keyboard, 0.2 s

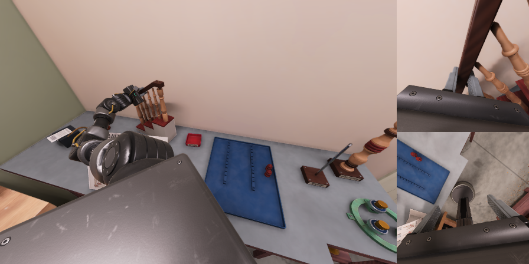R 395 193 20, 0 100 0, 50 0 -87, 110. L -363 386 825, 27 13 95, 46 85 -25, 22. Base. Head 60 42. Camera 758, 0 67 74, 100 0 0

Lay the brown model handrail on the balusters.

L> f5 x22
